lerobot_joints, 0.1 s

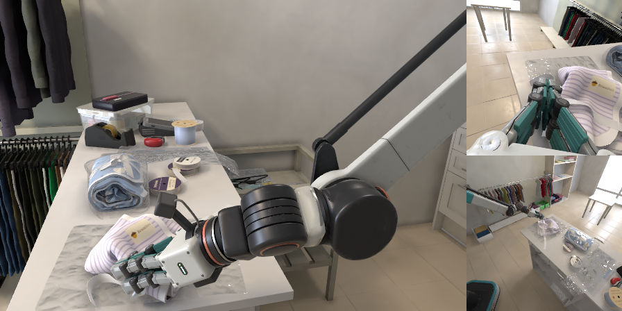R joints 44 77 131 -40 43 -131, 655 -766 57, 22 -82 -53, -97 -25 0, 1. Torso joints 267. Camera 967 -387 429, -79 -50 -36, -54 84 1
{"j1.pos": 44.5, "j2.pos": 77.2, "j3.pos": 131.3, "j4.pos": -39.6, "j5.pos": 43.0, "j6.pos": -131.3, "grip.pos": 1, "t1.pos": 267.2}

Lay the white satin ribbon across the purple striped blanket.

{"j1.pos": 44.4, "j2.pos": 77.3, "j3.pos": 131.5, "j4.pos": -39.5, "j5.pos": 43.1, "j6.pos": -131.3, "grip.pos": 0, "t1.pos": 267.2}
